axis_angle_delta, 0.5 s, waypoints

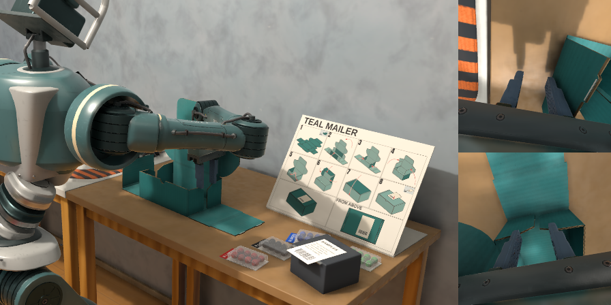R 473 -107 91, 2 0 -100, -100 0 -2, 44. L 475 226 31, 0 -8 -100, -2 -100 8, 36. Base. Camera -687 -1159 684, 73 61 -31, 65 -76 4

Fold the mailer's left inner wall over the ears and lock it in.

right position: -0.1 0.0 -0.9; rotation: -0.18 0.76 0.63 0.7; gripper: 4.4
left position: 0.1 -0.9 -0.3; rotation: 1.00 -0.07 -0.03 4.4; gripper: 3.6
base: 0.0 0.0 0.0
